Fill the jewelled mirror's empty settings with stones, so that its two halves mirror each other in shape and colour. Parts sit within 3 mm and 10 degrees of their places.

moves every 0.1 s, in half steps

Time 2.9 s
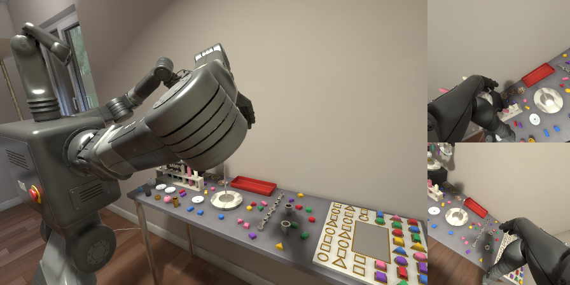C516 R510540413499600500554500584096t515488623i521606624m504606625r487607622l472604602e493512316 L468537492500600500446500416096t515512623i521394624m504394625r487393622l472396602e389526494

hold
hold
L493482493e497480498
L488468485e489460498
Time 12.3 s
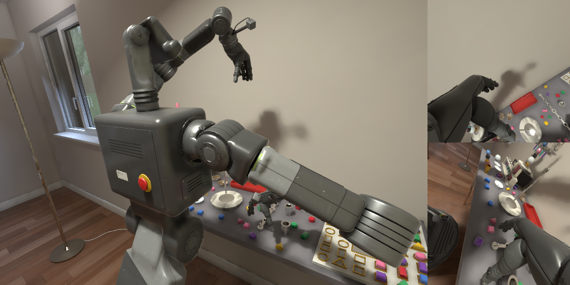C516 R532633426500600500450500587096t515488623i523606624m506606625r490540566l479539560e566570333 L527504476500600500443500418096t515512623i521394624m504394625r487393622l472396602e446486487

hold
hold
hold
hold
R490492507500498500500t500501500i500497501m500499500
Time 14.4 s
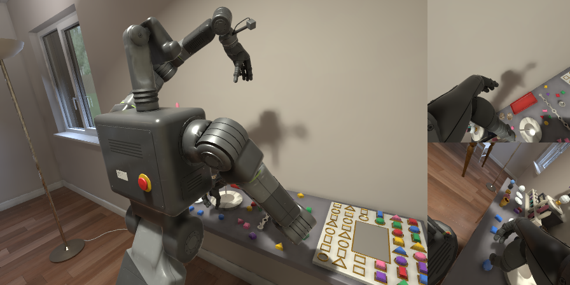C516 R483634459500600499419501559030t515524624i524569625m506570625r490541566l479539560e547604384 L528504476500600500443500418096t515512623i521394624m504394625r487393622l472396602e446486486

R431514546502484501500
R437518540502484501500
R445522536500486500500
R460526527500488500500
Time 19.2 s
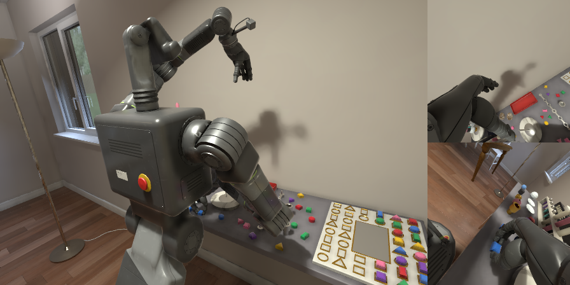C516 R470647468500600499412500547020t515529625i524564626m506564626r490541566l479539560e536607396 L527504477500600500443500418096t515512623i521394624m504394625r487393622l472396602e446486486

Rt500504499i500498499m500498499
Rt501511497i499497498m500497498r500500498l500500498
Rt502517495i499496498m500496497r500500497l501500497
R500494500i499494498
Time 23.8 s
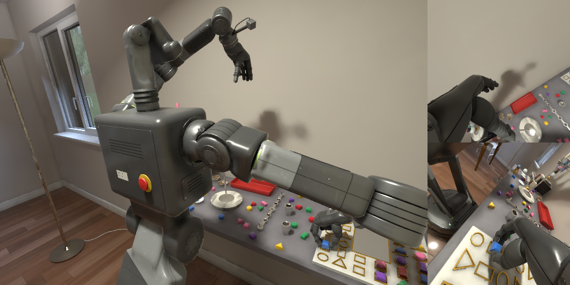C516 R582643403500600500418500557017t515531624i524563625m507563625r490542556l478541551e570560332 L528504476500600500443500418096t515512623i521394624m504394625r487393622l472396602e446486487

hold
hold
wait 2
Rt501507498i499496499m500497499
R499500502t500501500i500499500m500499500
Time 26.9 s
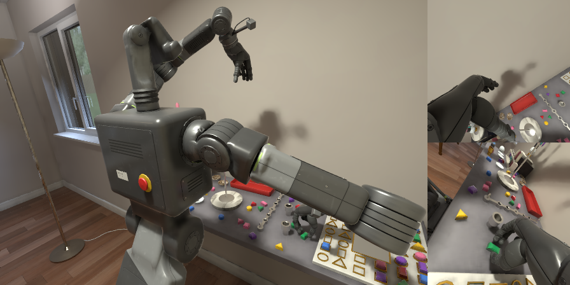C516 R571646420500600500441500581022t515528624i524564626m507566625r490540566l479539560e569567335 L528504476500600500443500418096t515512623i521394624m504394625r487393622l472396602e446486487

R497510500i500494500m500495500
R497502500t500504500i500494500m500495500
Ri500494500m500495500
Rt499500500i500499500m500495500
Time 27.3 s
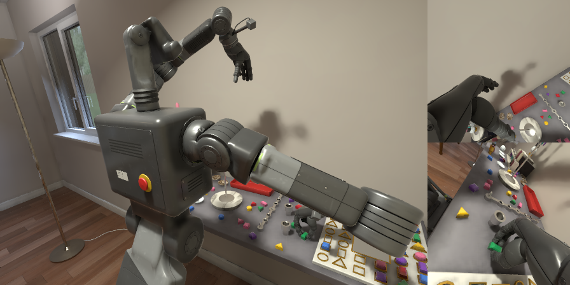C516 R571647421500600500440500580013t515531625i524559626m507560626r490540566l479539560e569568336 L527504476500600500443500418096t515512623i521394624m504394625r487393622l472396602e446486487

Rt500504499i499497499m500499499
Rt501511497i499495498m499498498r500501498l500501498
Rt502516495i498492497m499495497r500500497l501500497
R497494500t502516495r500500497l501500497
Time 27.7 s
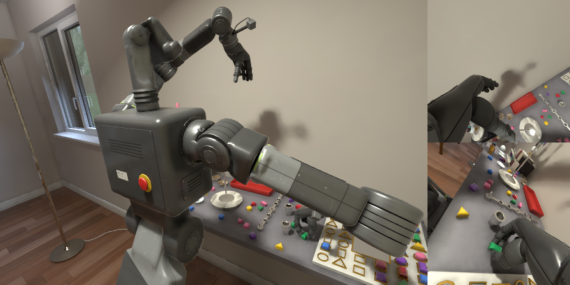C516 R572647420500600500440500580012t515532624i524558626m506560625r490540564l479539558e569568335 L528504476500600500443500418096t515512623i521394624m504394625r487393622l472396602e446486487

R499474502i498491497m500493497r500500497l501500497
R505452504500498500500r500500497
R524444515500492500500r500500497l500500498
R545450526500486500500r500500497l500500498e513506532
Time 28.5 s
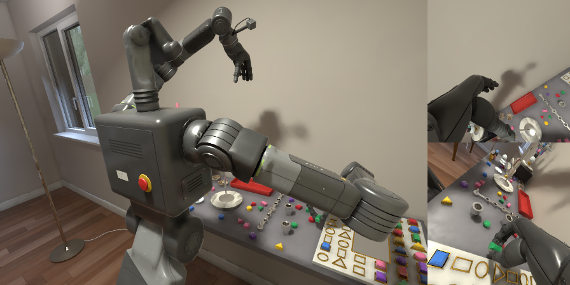C516 R590635430500600501429499570011t515532624i524558626m507559625r491541558l479540552e573571350 L528504476500600500443500418096t515512623i521394624m504394625r487393622l472396602e446486487

R594490555498478499500r499501499l500501499
R584496548500482497500
R561510536500484497500
R539526522500488497500r500501499l500501499
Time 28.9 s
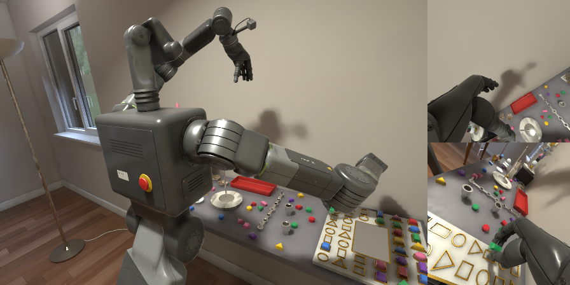C516 R607634440499600501420499560011t515532624i524558626m507559625r490541557l478541552e575573376 L528504477500600500443500418096t515512623i521394624m504394625r487393622l472396602e446486487

R517526508498492499500
R506512502
hold
R497498498500500497500
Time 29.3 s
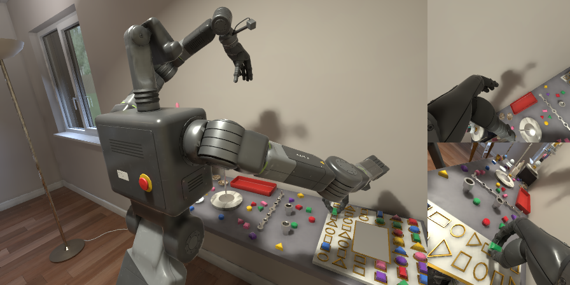C516 R609638442499600500418499557011t515532624i524558626m507559625r490542556l478542551e574572384 L528504476500600500443500418096t515512623i521394624m504394625r487393622l472396602e446486486

hold
hold
hold
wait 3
R497496498
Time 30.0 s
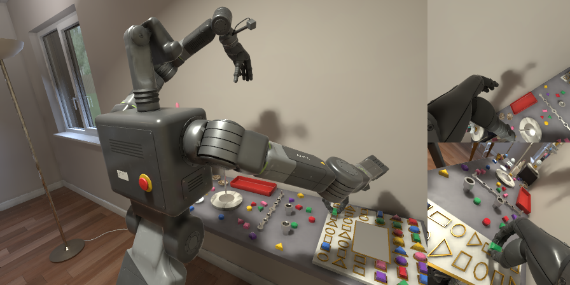C516 R609638441500600500418500557011t515532624i524558626m507559625r490542556l478542551e574572383 L528504476500600500443500418096t515512623i521394624m504394625r487393622l472396602e446486487

hold
hold
hold
R494508501500506500500
R493520502500512500500
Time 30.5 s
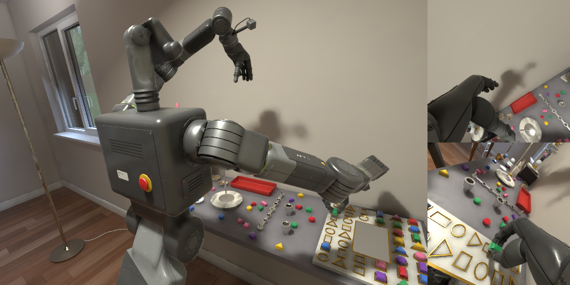C516 R609639441500600500418500558011t515532624i524558626m507559625r490542556l478542551e574573383 L528504476500600500443500418096t515512623i521394624m504394625r487393622l472396602e446486487

R494526501
R496520499500504500500
R497510500
hold
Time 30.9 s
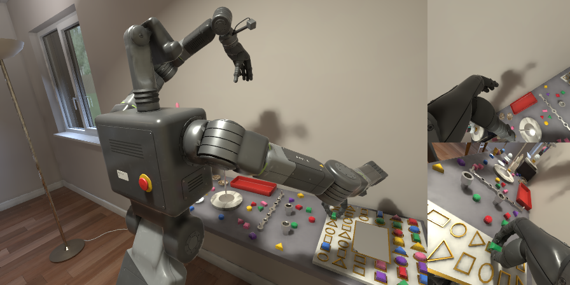C516 R609643441500600500421500561011t515532624i524558626m507559625r490542556l478542551e573574383 L528504476500600500443500418096t515512623i521394624m504394625r487393622l472396602e446486487

hold
hold
R497498498t501511497i499493498m499495498r500501500
Rt500504499i500498499m500498499
Rt500499500i500501500m500501500r500499500
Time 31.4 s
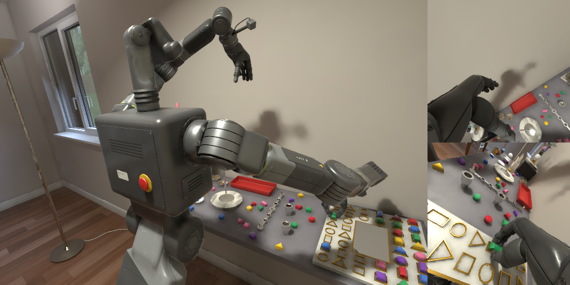C516 R608644441500600500421500561012t515532624i524558626m506559625r490543556l478542551e573575384 L528504476500600500443500418096t515512623i521394624m504394625r487393622l472396602e446486487

Rt500499500i500501500m500501500r500499500
Rt500498500i500502500m500502500
Rt500498500i500503500m500502500
Rt500495500i499507500m500505500r500500501l500499501
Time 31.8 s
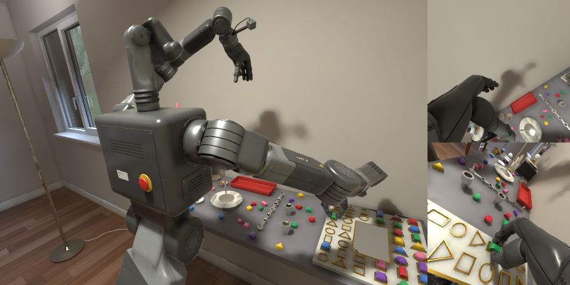C516 R609644441500600500421500561016t515530625i524560626m507561625r490542556l478542551e573575384 L528504476500600500443500418096t515512623i521394624m504394625r487393622l472396602e446486487

R497494500t500496500i500507500m500505500r500498503
R492476501t500498500r500499506l501498505
R481458506500502500500r500499504l501499503
R453454512500504500500i500500499r500500503l501499506
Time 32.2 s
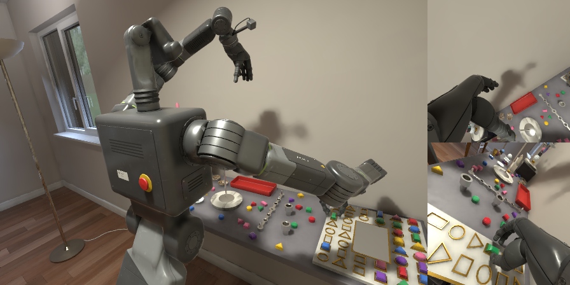C516 R607640442500600500421500562026t515526625i524568626m507567625r490540561l479540555e574574380 L528504477500600500443500418096t515512623i521394624m504394625r487393622l472396602e446486487

R423462522500506500500r500500502e502506437
R397472530500506500500r500500502l500499504e498508439
R385478536500506500500r500500502
R381484538500506500500r500500502
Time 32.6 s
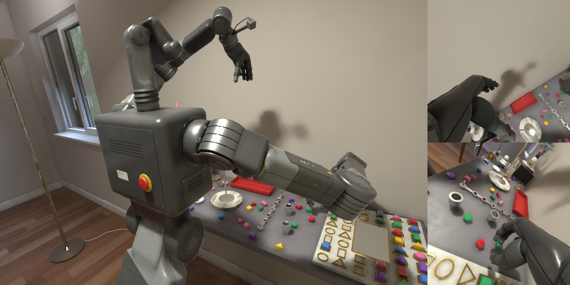C516 R590634447501600500424501565026t515526625i524567625m507567625r490540564l479539559e573576369 L528504476500600500443500418096t515512623i521394624m504394625r487393622l472396602e446486487

R382486541502506501500r500500502
R384492541502506501500
R383498542502506501500
R382504544500506500500
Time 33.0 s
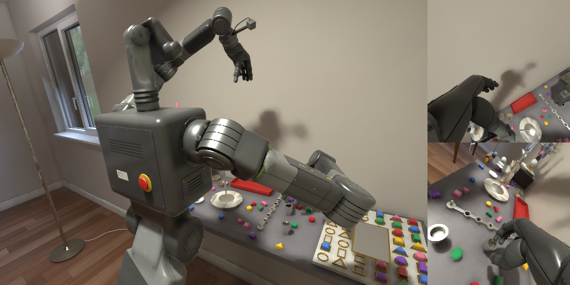C516 R568633455501600500426500568026t515526625i524567625m507567625r490540565l479539560e571579367 L528504476500600500443500418096t515512623i521394624m504394625r487393622l472396602e446486487

R385508546500506500500
R388518546500506500500
R394528545502506501500e478530533
R416536535502506501500
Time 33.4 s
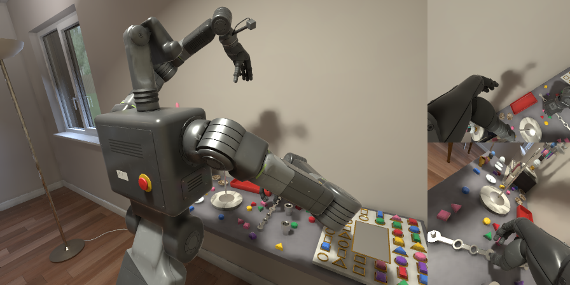C516 R546637464500600500429501571026t515526625i524567625m507567625r490540566l479539560e567585373 L528504476500600500443500418096t515512623i521394624m504394625r487393622l472396602e446486486

R442536524
R470526510500504500500
hold
R497498500
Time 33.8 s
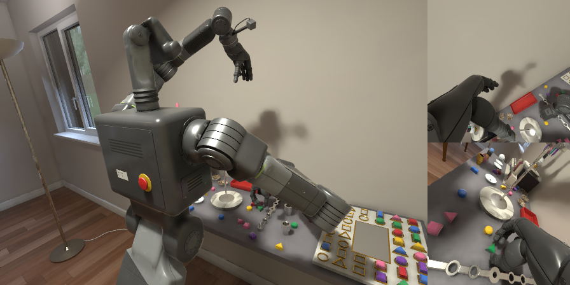C516 R539642468500600500431500573026t515526625i524567625m507567625r490540566l479539560e565589376 L528504476500600500443500418096t515512623i521394624m504394625r487393622l472396602e446486486

hold
hold
hold
R498510499t500501500
R498520499
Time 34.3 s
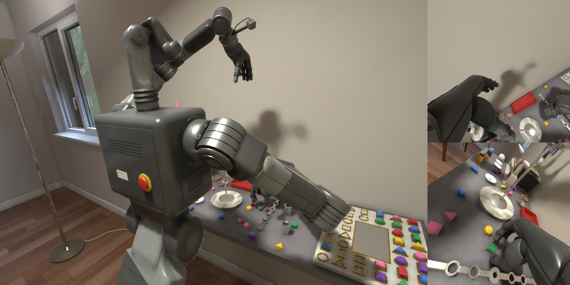C516 R539643468500600500431500573025t515527625i524567625m507567625r490540566l479539560e564589376 L528504476500600500443500418096t515512623i521394624m504394625r487393622l472396602e446486486

R498526499
R498520499
hold
hold
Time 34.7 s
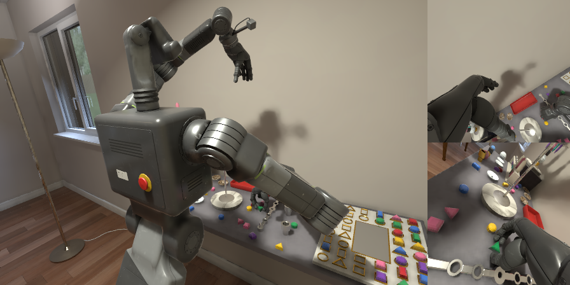C516 R539647468500600500431500573025t515527625i524567625m507567625r490540566l479539560e563590376 L528504476500600500443500418096t515512623i521394624m504394625r487393622l472396602e446486486

R497498500
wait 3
Rt500503500i500498500m500497500
R498500499t500506500i500496500m500495500
Rm500495500
Rt500505500i500496500m500495500
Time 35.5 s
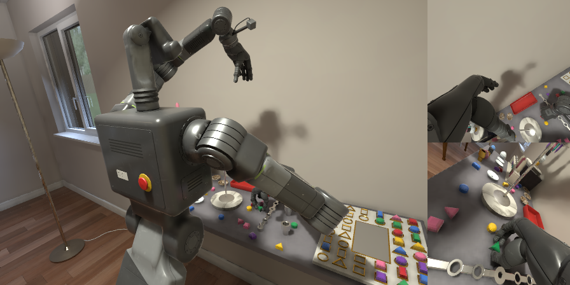C516 R539647468500600500431500573018t515531625i524564625m507563625r490540566l479539560e563590376 L528504476500600500443500418096t515512623i521394624m504394625r487393622l472396602e446486486

Rt500505500i500496500m500495500
Rt500501500i500496500m500495500
Ri500495500m500500499
Rt500500499i500495500m500501499
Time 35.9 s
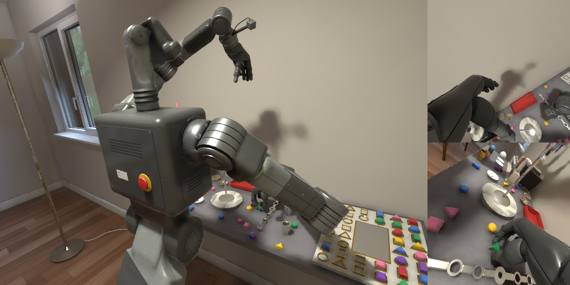C516 R539647468500600500431500573012t515532625i524561625m507559626r490540566l479539560e563590376 L528504476500600500443500418096t515512623i521394624m504394625r487393622l472396602e446486486

Ri499494500
R498494499i499493499
R501478496500498500500i499493499
R505458486500494500500t501505499i499497499m500499500
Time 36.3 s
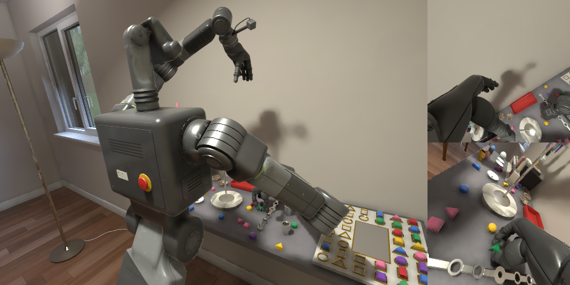C516 R539647467500600500431500573012t514531625i524556626m507560625r490540566l479539560e564590376 L528504476500600500443500418096t515512623i521394624m504394625r487393622l472396602e446486486

R519448462500486500500t501511497i499495498m499497499r500500499l500501498
R531450436500480500500t502516496i498493497m499494498r500500497l501500497
R542458414500474500500t502515495i498492496l501501497
R548464403500472500500i498491497m500493498r500500497l501501497
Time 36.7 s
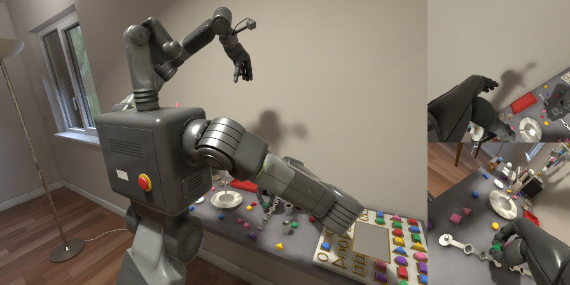C516 R545637457500600500423500564008t514534624i524555625m506559625r490540563l479539557e569584367 L528504476500600500443500418096t515512623i521394624m504394625r487393622l472396602e446486486

R553470400500472500500t503513496i498491497m500493497r500500497
R554476398500472500500r500500497l500500498
R557482398497472500500r500500497l500500498
R557486398497472500500
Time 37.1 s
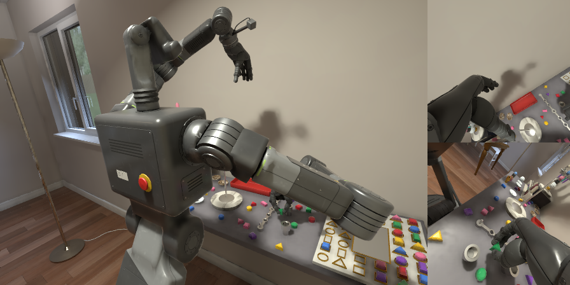C516 R556633437500600501412500548007t514534624i524555626m506559625r491540560l479540554e572574352 L528504476500600500443500418096t515512623i521394624m504394625r487393622l472396602e446486487

R556490399497474500500r500501498l500501498
R557492398500476500500
R558494399500476500500t502511497i498492497m500495498r499501498l500501498
R558496399500476500500t502509498i498493498m500496499
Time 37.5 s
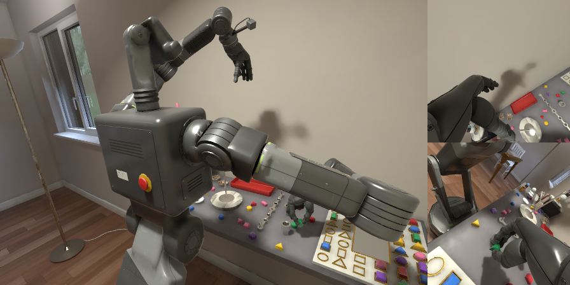C516 R567631417500600501405500532007t514534624i525555626m506559625r490541557l479541552e573565341 L528504476500600500443500418096t515512623i521394624m504394625r487393622l472396602e446486487

R556500399498476499500m500496498r499501499
R557504398498478499500r500502499
R554510401498478499500t503510497i498493497
R554518405500480500500
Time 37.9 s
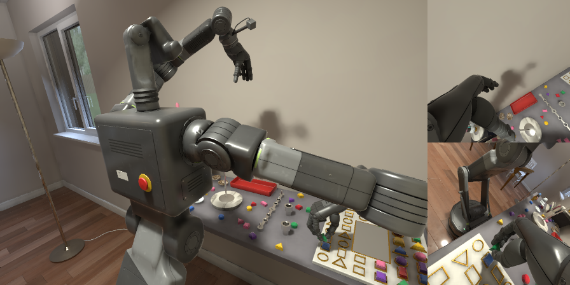C516 R579632397500600500402500518008t514534624i524555626m506558625r490542556l478541551e572556333 L528504476500600500443500418096t515512623i521394624m504394625r487393622l472396602e446486487

R540528427500484500500
R526532449498488499500
R510524477
hold
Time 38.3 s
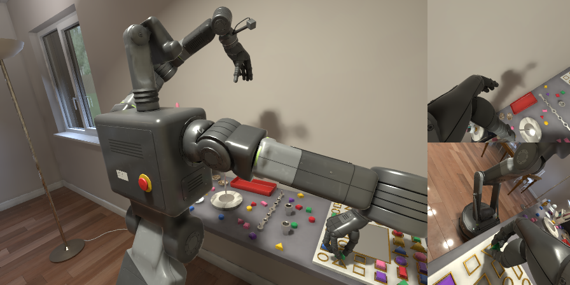C516 R585638386500600500400500509007t514534624i525555626m506558625r490543556l478541551e571555332 L528504476500600500443500418096t515512623i521394624m504394625r487393622l472396602e446486487

hold
hold
hold
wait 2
R500498500
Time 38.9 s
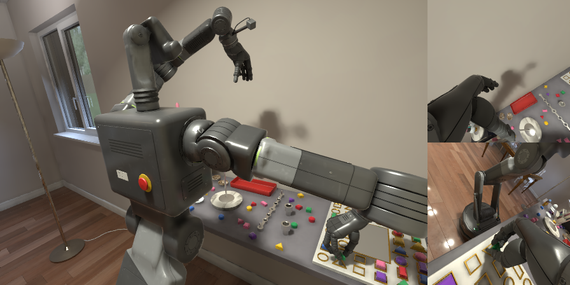C516 R585638386500600500400500509007t514534624i525555626m506558625r490543556l478541551e571556332 L528504476500600500443500418096t515512623i521394624m504394625r487393622l472396602e446486487

hold
R499498502
hold
hold
R497510500499504502500
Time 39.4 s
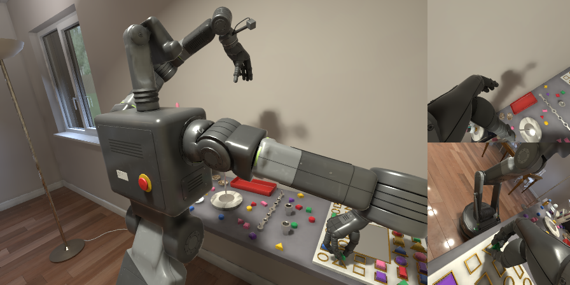C516 R585638386500600500400500509007t514534624i525555626m506558625r490543556l478541551e571556332 L528504476500600500443500418096t515512623i521394624m504394625r487393622l472396602e446486487

R496522499499510502500
R496526499
R498520499
R498512499
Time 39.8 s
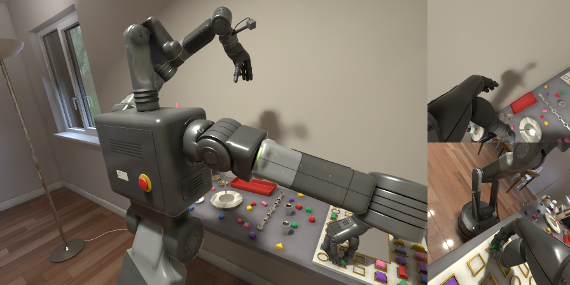C516 R585643386500600500401500514007t514534624i525555626m506558625r490543556l478541551e571558333 L528504476500600500443500418096t515512623i521394624m504394625r487393622l472396602e446486487

hold
hold
Rt501508498i498495498m500497499
R497502500t500503499i499498499m500499499
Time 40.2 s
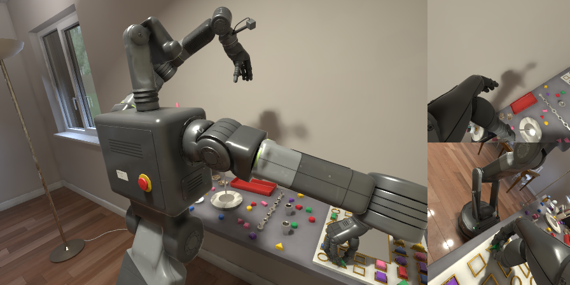C516 R585643386500600500401500514007t513534624i524554625m505559625r490543556l478541551e571559333 L527504476500600500443500418096t515512623i521394624m504394625r487393622l472396602e446486487

Rt500499500i500501500m500501500e503496502
Rt501499500i500502500
Rt501498500i500503500m500503500
Rt501498500i500504500m500503500
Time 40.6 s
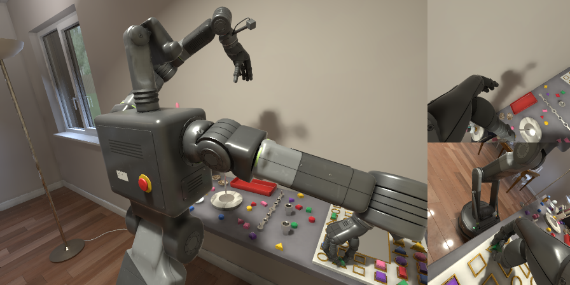C516 R585644386500600500401500514011t514532624i524555625m505561624r490543556l478541551e571558333 L527504476500600500443500418096t515512623i521394624m504394625r487393622l472396602e446486487

Rt501495500i501509501m500507501r500499501l500499501
R499496502t501490500i501518501m501513501r500497503l501498503
R496478502t501492500i501521500m501514500r500498506l500498505
R495458504i499511500m501511500r500499504
